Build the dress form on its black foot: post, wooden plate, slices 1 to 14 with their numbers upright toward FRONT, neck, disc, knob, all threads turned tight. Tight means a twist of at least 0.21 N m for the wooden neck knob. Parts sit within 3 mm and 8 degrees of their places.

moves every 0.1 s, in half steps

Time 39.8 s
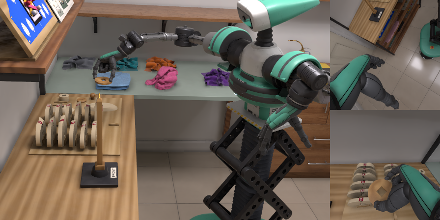C524 R439657676485587453405501532041t517508625i515584625m506545563r490543556l478541551e529625755 L590636504532594487587466464096t515512623i521394624m504394625r487393622l472396602e661614536

R511446390498478500500e443524443
R511448390500478500500
R513446390500476500500
R511450390500476500500
R511452388500474500500
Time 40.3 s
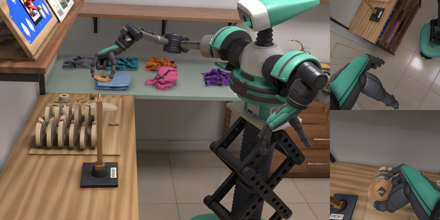C524 R442644649496587451401502512041t517508625i515584625m506545563r490543556l478541551e515631739 L590636504532594487587466464096t515512623i521394624m504394625r487393622l472396602e661614536

R510458386500472502500
R510462384498470502500
R508466382498466500500e463490410
R508470380500464500500e469484406
R508474380500462500500
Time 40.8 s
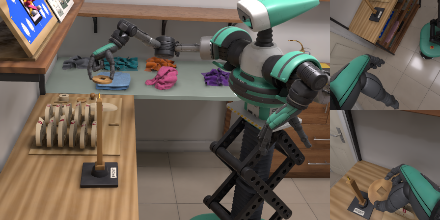C524 R444635619510587451401502483041t517508625i515584625m506545563r490543556l478541551e505630716 L590636504532594487587466464096t515512623i521394624m504394625r487393622l472396602e661614536

R508480382500460502500
R507488388498460502500
R505494396498460500500
R503496418498468500500
R503498442500478500500
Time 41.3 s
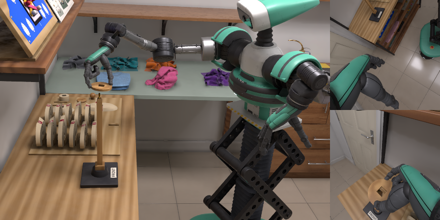C524 R446633594525587457412502453041t517508625i515584625m506545563r490543556l478541551e503625691 L590636504532594487587466464096t515512623i521394624m504394625r487393622l472396602e661614536

R502498472500490502500
hold
R498500502
hold
hold
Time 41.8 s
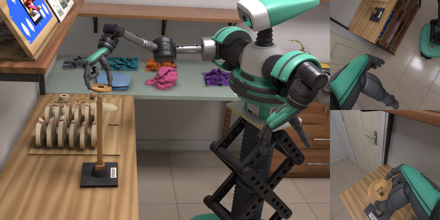C524 R446633592526587457413501450041t517508625i515584625m506545563r490543556l478541551e503624687 L590636504532594487587466464096t515512623i521394624m504394625r487393622l472396602e661614536

R496514496502500494500
R492530494504500490500
R490538494504500490500
R494536496502500494500
R498534500
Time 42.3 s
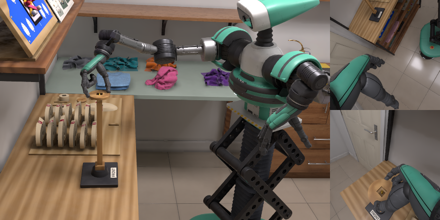C524 R445640591531586459414508450041t517508625i515584625m506545563r490543556l478541551e504625683 L590636504532594487587466464096t515512623i521394624m504394625r487393622l472396602e661614536

R500532500
R500532502
R500534500
R500548500
R500564500e500526512
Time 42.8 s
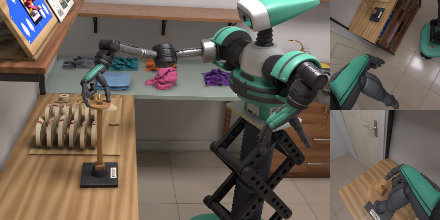C524 R445650591531586459414508450041t517508625i515584625m506545563r490543556l478541551e504630685 L591636504532594487587466464096t515512623i521394624m504394625r487393622l472396602e661614536

R498584502
R498596502
R500604500
R500604500
R500604500
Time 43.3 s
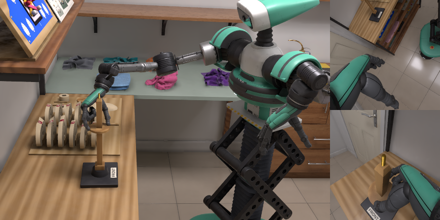C524 R445675591531586460414508450041t517508625i515584625m506545563r490543556l478541551e506640687 L590636504532594487587466464096t515512623i521394624m504394625r487393622l472396602e661614536

R500606500t503525497
R500604500
R500604500
R500600500
R500594500
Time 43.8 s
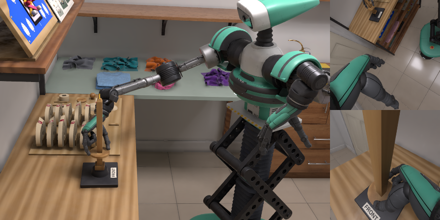C524 R445700591531586459414508450041t518508625i515584625m506545563r490543556l478541551e510650683 L590636504532594487587466464096t515512623i521394624m504394625r487393622l472396602e661614536

R500576500
R500554500
R500526500t500525497
R500508500t500519498i501484499
Rt499507500i500495500
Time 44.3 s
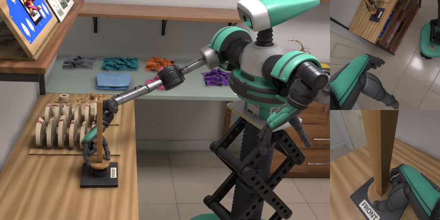C524 R445710591531586459414508450042t519507625i515584625m506545563r490543556l478541551e513653679 L591636504532594487587466464096t515512623i521394624m504394625r487393622l472396602e661614536

Rt500499500i500501500
Rt500499500i500502500
Rt500498500i500502500
Rt500498500i500503500
Rt499494500i500507500m500500502r500499501l500499501
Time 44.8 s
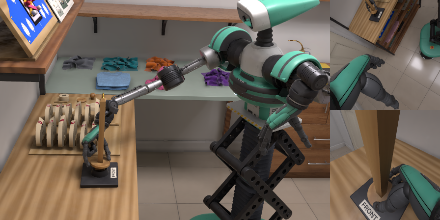C524 R445710591531586459414508450046t519504625i515587625m506545563r490543556l478541551e513653679 L590636504532594487587466464096t515512623i521394624m504394625r487393622l472396602e661614536

Rt497487499i500512500m500499506r500497503l501498503
Rt497488499i500512500m500498507r500498506l501498506
Rm500499507r500499504l500500504
Rt499499500m500500505r500500503l500500502
Rr500501504l500500502
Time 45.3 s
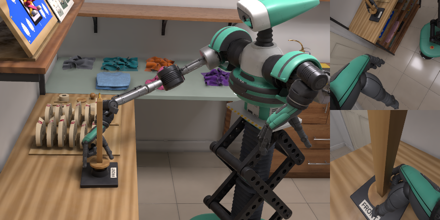C524 R445710591531586459414508450065t515492624i514600625m506543573r490540562l478540556e513653679 L590636504532594487587466464096t515512623i521394624m504394625r487393622l472396602e661614536

Rm500501502
hold
Rm500500501r500500502l501500502
hold
Rr500499501
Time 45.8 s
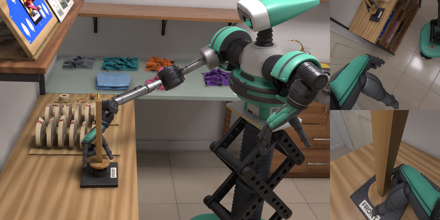C524 R445710591531586459414508450064t515493624i514600625m506543574r490541566l479539559e513653679 L590636504532594487587466464096t515512623i521394624m504394625r487393622l472396602e661614536

hold
hold
hold
hold
hold
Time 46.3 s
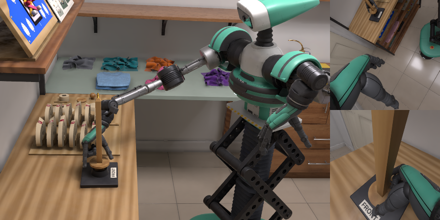C524 R445710591531586459414508450064t515493624i514600625m506543574r490540566l479539559e513653679 L590636504532594487587466464096t515512623i521394624m504394625r487393622l472396602e661614536

hold
hold
hold
hold
hold
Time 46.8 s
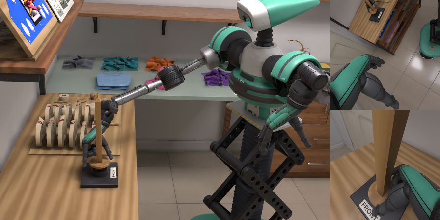C524 R445710591531586459414508450064t515493624i514600625m506543574r490540566l479539559e513653679 L590636504532594487587466464096t515512623i521394624m504394625r487393622l472396602e661614536

hold
hold
hold
hold
R490488518e492492522
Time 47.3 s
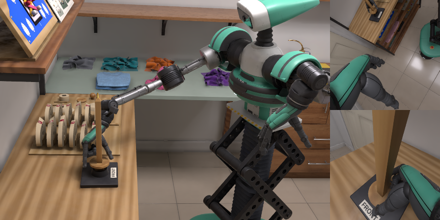C524 R445710591531586459414508450064t515493624i514600625m506543574r490540566l479539559e513653679 L590636504532594487587466464096t515512623i521394624m504394625r487393622l472396602e661614536

R483478538500500502500
R471466560500502506500
R469462568502504506500t500503500i501497500
R465456572504506506500t500509500i501491500
R463454572506506508500t500512500i500488500
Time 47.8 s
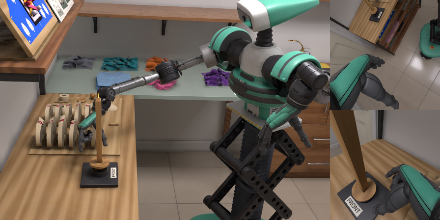C524 R437701606526588460412505453054t515499624i515593626m506543574r490540566l479539559e509651692 L590636504532594487587466464096t515512623i521394624m504394625r487393622l472396602e661614536

R459452577508508508500t500512500i500489500
R457448581512512508500t500512500i500488500
R455446585516514508500t500512500i500488500
R453446585520516510500t500511500i500489500
R449448585522520510500t500510500i500488500
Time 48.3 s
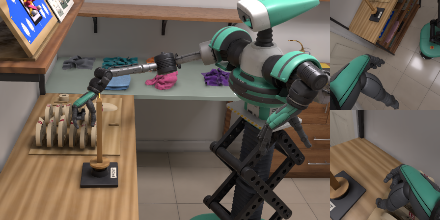C524 R426689627514594470407503464027t515517625i515575626m506543574r490540566l479539559e507646704 L590636504532594487587466464096t515512623i521394624m504394625r487393622l472396602e661614536

R449454583526522510500t500509500i500495500e490460522
R449468581528524510500t500507500i500494500e492460514
R451486579528524510500t500503499i500493499e492472504
R455512573528524510500t500500499i500497500e496486492
R461534563528524508500t500503499i500496499
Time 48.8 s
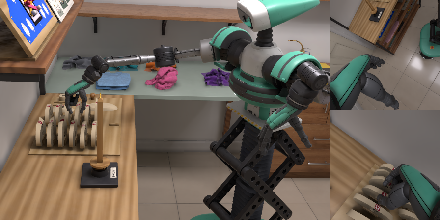C524 R413685648503600491401501484016t515524624i515567625m506543574r490540566l479539559e505638707 L591636504532594487587466464096t515512623i521394624m504394625r487393622l472396602e661614536

R471540544522518506500t500511498i501491497m500500498r500501498l500500498
R480538528516512504500t500499501i500501500m500501500r500501500l500499500
R490524514508506502500t500502500i500497500m500500499r500500499l500500499
Rt500495502i499506502m500500501r500500501l500500501
Rt500498501m500500501
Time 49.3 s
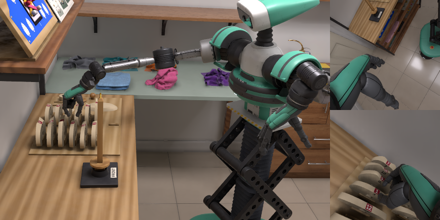C524 R410692653500600500400500492012t515527624i515565625m506543573r490541565l479539559e505639703 L590636504532594487587466464096t515512623i521394624m504394625r487393622l472396602e661614536

Rr500500501
hold
hold
hold
hold
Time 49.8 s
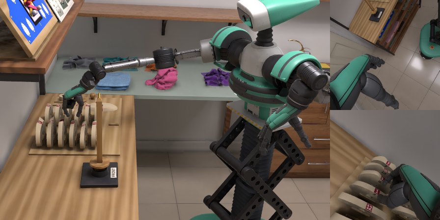C524 R410692653500600500400500492015t515525625i515567626m506544574r490540566l478539559e505639703 L590636504532594487587466464096t515512623i521394624m504394625r487393622l472396602e661614536

hold
hold
hold
hold
hold
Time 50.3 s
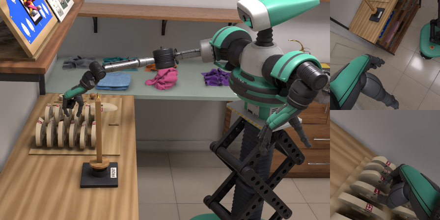C524 R410691653500600500400500492015t515525625i515567626m506544574r490540566l478539559e505639703 L590636504532594487587466464096t515512623i521394624m504394625r487393622l472396602e661614536

hold
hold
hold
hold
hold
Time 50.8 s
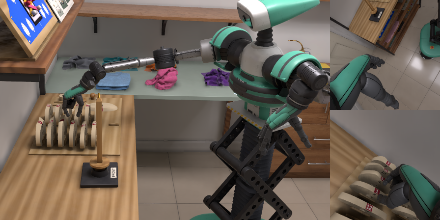C524 R410691653500600500400500492015t515525625i515567626m506544574r490540566l478539559e505639703 L590636504532594487587466464096t515512623i521394624m504394625r487393622l472396602e661614536

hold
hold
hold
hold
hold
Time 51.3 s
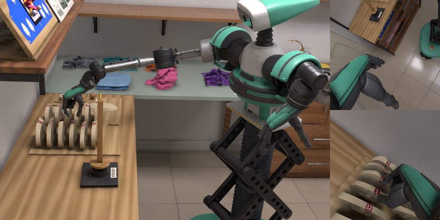C524 R410691653500600500400500492015t515525625i515567626m506544574r490540566l478539559e505639703 L590636504532594487587466464096t515512623i521394624m504394625r487393622l472396602e661614536

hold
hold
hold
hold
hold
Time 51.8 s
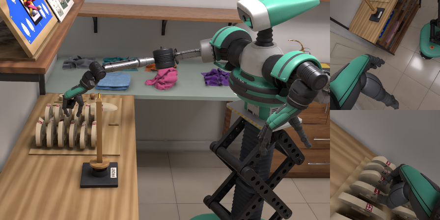C524 R410691653500600500400500492015t515525625i515567626m506544574r490540566l478539559e505639703 L590636504532594487587466464096t515512623i521394624m504394625r487393622l472396602e661614536

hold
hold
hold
R502522502
R504542502
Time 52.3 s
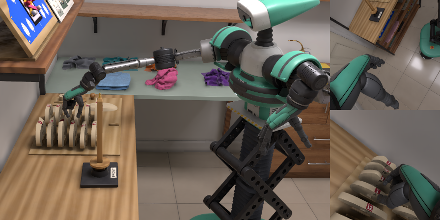C524 R410694653500600500400500492015t515525625i515567626m506544574r490540566l478539559e505639703 L591636504532594487587466464096t515512623i521394624m504394625r487393622l472396602e661614536

R504556502
R500546500t500505500i500496500
R498530500t500507500i500494500
R496512498t500507500i500494500
Rt500506500i501494500
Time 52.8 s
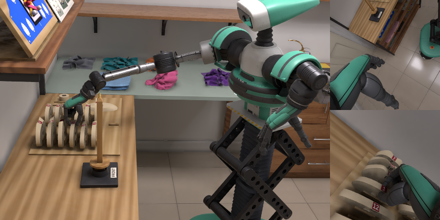C524 R410702653500600500400500492006t515532625i515562626m506544574r490540566l478539559e506643700 L590636504532594487587466464096t515512623i521394624m504394625r487393622l472396602e661614536

Rt500506500i501494500
Rt500504498i500495498
Rt501509496i501490496m500500498r500500498l501500498
Rt501515494i502486494m500500497r500500497
R500486500l501500497
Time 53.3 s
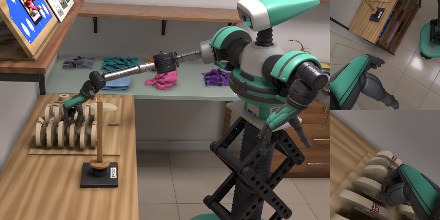C524 R410702653500600500400500492004t515533624i516560625m506544572r490540564l479539558e506643700 L590636504532594487587466464096t515512623i521394624m504394625r487393622l472396602e661614536

R500462502m500500497r500500497
R500434502m500500497r500500497l501500498
R502416502t502515496m500500497r500500497l500500498
R502406498m500500497r500500497l500500498
R500402500e490458510
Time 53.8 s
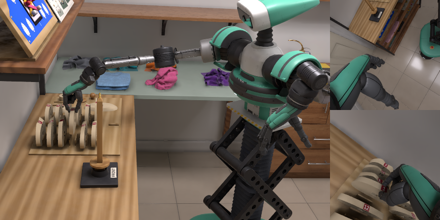C524 R410684653500600500400500492004t515533624i516560625m506544568r490540560l479539554e505638704 L590636504532594487587466464096t515512623i521394624m504394625r487393622l472396602e661614536

R502402498500500502500m500500497r500501497l500501498
R508404496500500506500
R522418488500500516500i502486495m500500497l500501498
R536436478498500528500m500500497r499501498
R548456471496500536500
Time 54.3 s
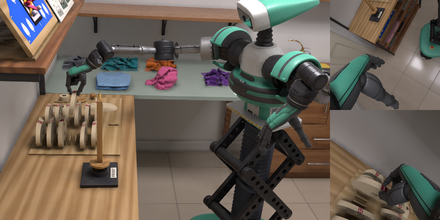C524 R414664650486599499401486492004t515534624i516560625m507544564r490542557l478540552e504632711 L590636504532594487587466464096t515512623i521394624m504394625r487393622l472396602e661614536

R552462467495498540500
R554464467497498540500m500501499r500502499l500501499
R554464465497498540500
R554466465497500540500
R554468463495500540500
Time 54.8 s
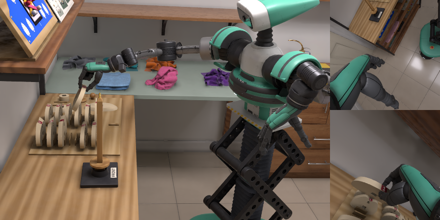C524 R426655642452588496412452492004t515534624i516560625m507545563r490543556l478541551e508635721 L590636504532594487587466464096t515512623i521394624m504394625r487393622l472396602e661614536

R554468463495500540500e504508508
R553468461497498540500
R553466461497498540500
R555470459497500540500
R555470459497500540500
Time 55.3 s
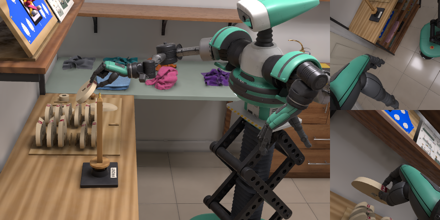C524 R438646632425566493434425494004t515534624i516560625m507545563r490543556l478541551e508639721 L590636504532594487587466464096t515512623i521394624m504394625r487393622l472396602e661614536

R557472457497500540500
R557472455497500542500e496516466
R557474453495500542500e495516460
R557472453495500542500e495516456
R557474451497500540500e495518452
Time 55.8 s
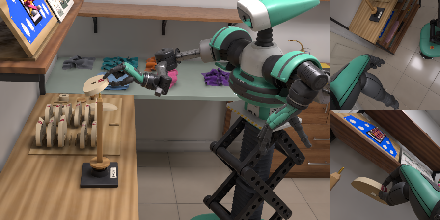C524 R452638620407536490464407497004t515534624i516560625m507545563r490543556l478541551e507643713 L590636504532594487587466464096t515512623i521394624m504394625r487393622l472396602e661614536

R555476447497500540500e495516446
R551478439497500540500e497514436
R537488426497500538500e501514422
R519500406496498532500e507514402
R503510406498498522500e511510402
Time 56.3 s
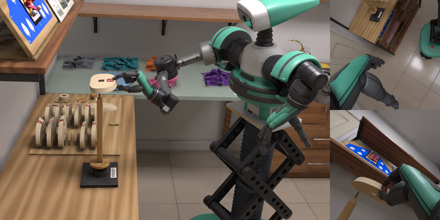C524 R461634601401505489495400499004t515534624i516560625m507545563r490543556l478541551e507647695 L590636504532594487587466464096t515512623i521394624m504394625r487393622l472396602e661614536

R497510424498500514500
R497506454498500508500
R500502480
hold
hold
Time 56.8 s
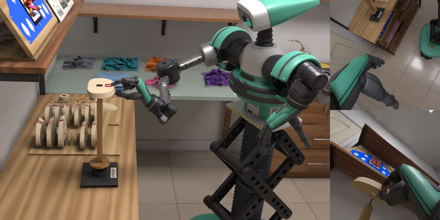C524 R460635593401500489500400500004t515534624i516560625m507545563r490543556l478541551e509648683 L590636504532594487587466464096t515512623i521394624m504394625r487393622l472396602e661614536

hold
R500514498500500502500
R502528496500502504500
R504536498
R502534500
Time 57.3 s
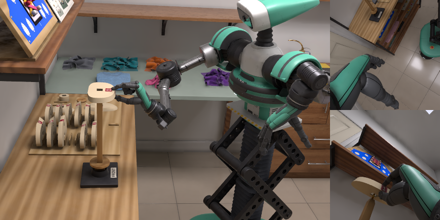C524 R461640593401498490502400500004t515534624i516560625m507545563r490543556l478541551e511650681 L590636504532594487587466464096t515512623i521394624m504394625r487393622l472396602e661614536

R500534500
R500532500
R500530500
R500528500t502511497i502490497
R500516500t501504499i501496499
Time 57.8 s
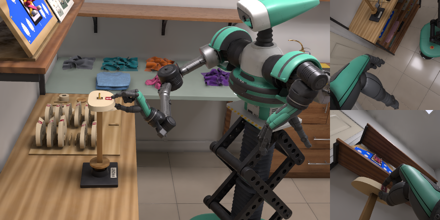C524 R460648592401498490502400500004t515533624i516560625m507545563r490543556l478541551e513654680 L590636504532594487587466464096t515512623i521394624m504394625r487393622l472396602e661614536

R500506500t500499500i500501500
Rt500499500
Rt500498500i500502500
Rt500498500i500502500
Rt500494500i500506500m500500502r500499501l500499501
